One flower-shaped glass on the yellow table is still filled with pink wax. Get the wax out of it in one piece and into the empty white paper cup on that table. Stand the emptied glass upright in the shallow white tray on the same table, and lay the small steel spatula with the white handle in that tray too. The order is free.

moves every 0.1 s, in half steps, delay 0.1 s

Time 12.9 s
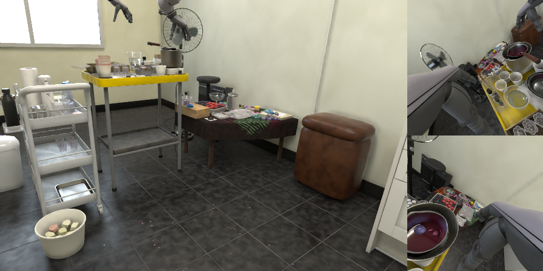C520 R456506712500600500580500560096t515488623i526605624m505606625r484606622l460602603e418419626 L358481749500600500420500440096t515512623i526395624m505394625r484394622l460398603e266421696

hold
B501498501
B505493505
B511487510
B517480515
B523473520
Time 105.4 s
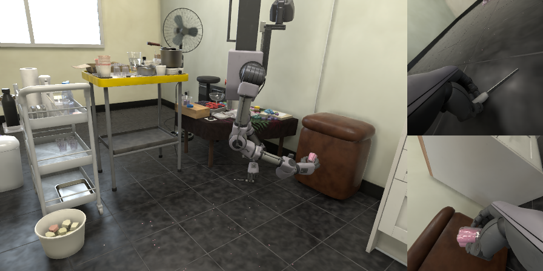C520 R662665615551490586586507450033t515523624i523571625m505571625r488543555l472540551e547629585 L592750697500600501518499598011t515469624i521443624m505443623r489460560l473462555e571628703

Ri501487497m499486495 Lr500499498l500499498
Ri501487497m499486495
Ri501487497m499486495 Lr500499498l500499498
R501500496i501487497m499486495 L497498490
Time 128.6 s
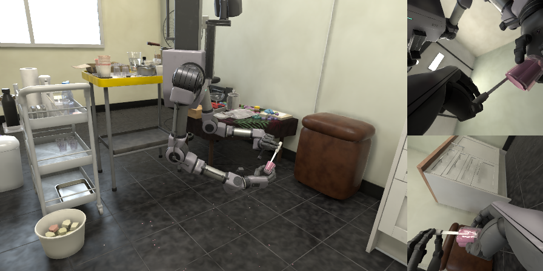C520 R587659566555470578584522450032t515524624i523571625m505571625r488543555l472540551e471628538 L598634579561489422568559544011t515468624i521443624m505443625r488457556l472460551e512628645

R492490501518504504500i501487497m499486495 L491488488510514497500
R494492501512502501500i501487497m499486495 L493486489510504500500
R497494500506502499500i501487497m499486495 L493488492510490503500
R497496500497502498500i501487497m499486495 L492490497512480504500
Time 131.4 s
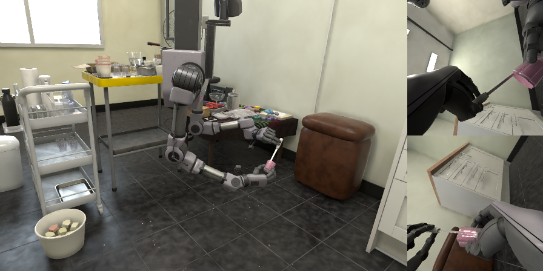C520 R587658567559475577580510441032t515524624i523571625m505571625r488543555l472540551e471628539 L601630582582517445537557573010t515468624i521443624m505443624r488457556l472460551e493630641

R520516503478502496500i501487497m499486495 L534532509492488517500
R520516503480502497500i501487497m499486495 L531534509495484519500
R523516506480504497500i501487497m499486495 L534534511498480522500
R525514510478504496500i501487497m499486495 L536532513502480524500
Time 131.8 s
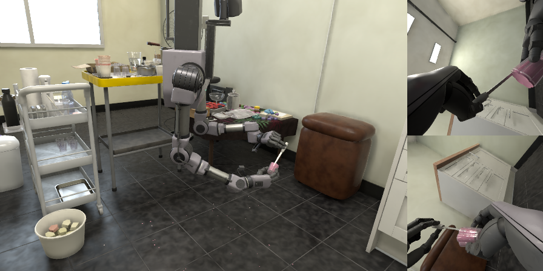C520 R593663568560486579579497439032t515524624i523571625m505571625r488543555l472540551e479629538 L610637585583524449525565572010t515468624i521443624m505443624r488457556l472460551e499629642

R525514510478502496500i501487497m499486495 L535536510502480527500
R523516506478502496500i501487497m499486495 L532538507501480528500
R522516504480502497500i501487497m499486495 L529540505502478530500
R523516506478504496500i501487497m499486495 L529542505502478530500
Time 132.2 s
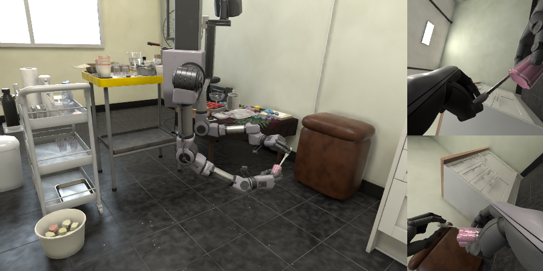C520 R597666570561495579578486439032t515524624i523571625m505571625r488543555l472540551e483629538 L616644587583538460505567574010t516468624i521443624m505443624r488457556l472460551e500630638

R524516508478504496500t503527491i501487497m499486495 L529540508502480530500
R525516510478502496500i501487497m499486495 L531540509501482531500
R524512508480502497500i501487497m499486495 L531536509502484530500
R521512506481502498500i501487497m499486495 L527532508502488527500
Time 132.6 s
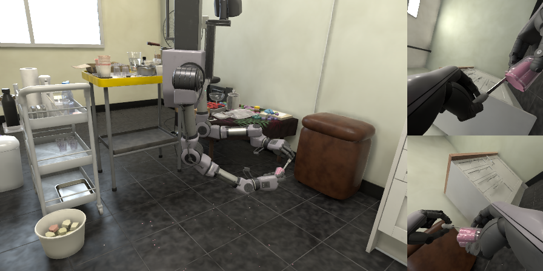C520 R603670572563507578576473441032t515524624i523571625m505571625r488543555l472540551e491629537 L623655589576559473477564573010t516468624i521443624m505443624r488457556l472460551e503629628

R515510504486502499500i501487497m499486495 L521524506503490522500
R504504501496500499500i501487497m499486495 L510512503505496514500
R496498499504500501500i501487497m499486495 L501500498502502504500
R487494497509498502500i501487497m499486495 L494490495501510493500
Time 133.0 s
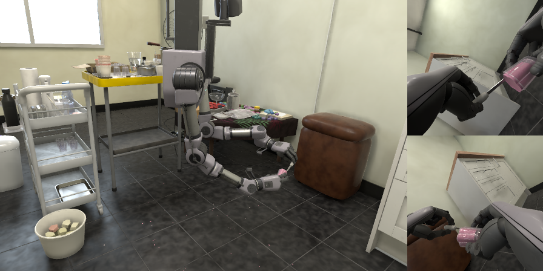C520 R606671572564512576575468442032t515524624i523571625m505571625r488543555l472540551e494628537 L626659591569568477465559573010t516468624i521443624m505444624r488457556l472460551e506628626

R482492496513498503500i501487497m499486495 L491486495497514485500
R484490495515498504500i501487497m499486495 L487484497495516481500
R484490495515498504500i501487497m499486495 L487482497493516479500
R485488496514498501500i501487497m499486495 L490480497492516481500
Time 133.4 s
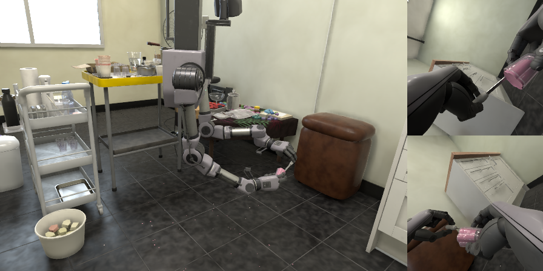C520 R602670571562506578577475441032t515524624i523571625m505571625r488543555l472540551e489629538 L624656589573561469479563574010t516468624i521442624m505444624r488457556l472460551e506629632

R484488495514498501500i501487497m499486495 L490480497494514482500
R485488493514498501500i501487497m499486495 L490480497494514482500
R485488493513498503500i501487497m499486495 L490480497494514485500
R484490495515498504500i501487497m499486495 L490480497497514488500m500513493
